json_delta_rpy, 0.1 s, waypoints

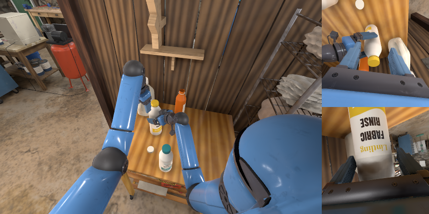R 615 -305 1013, 81 18 -55, -22 98 0, 94. L 579 -217 1170, 15 -14 -98, 95 30 11, 64. Camera 102 -41 1641, 62 -36 -69, -50 -86 0

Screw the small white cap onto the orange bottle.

{"right": {"position": {"x": -68.8, "y": -40.7, "z": 0.1}, "rotation": {"roll": 0.0, "pitch": 0.1, "yaw": 0.3}}, "left": {"position": {"x": -27.3, "y": 1.6, "z": -96.4}, "rotation": {"roll": 4.4, "pitch": 6.2, "yaw": 11.6}}}
